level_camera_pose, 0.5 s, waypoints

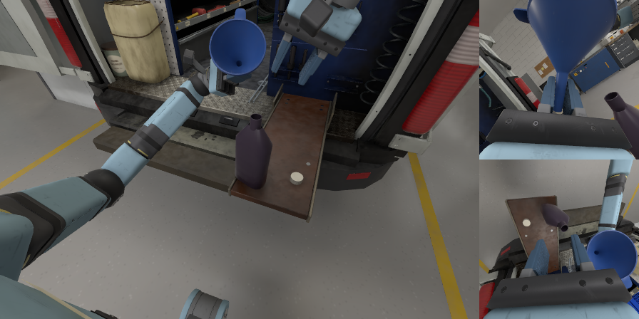R 89 131 363, -32 94 13, -92 -34 20, 40. L 10 193 525, 74 -44 -51, -5 72 -70, 17. Camera 518, 0 69 72, 100 0 0
R522533341468594513408466520040 L502548381574456449495572430017

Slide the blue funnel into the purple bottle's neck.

R502524351458587525425451544040 L489556364576436488491508401000
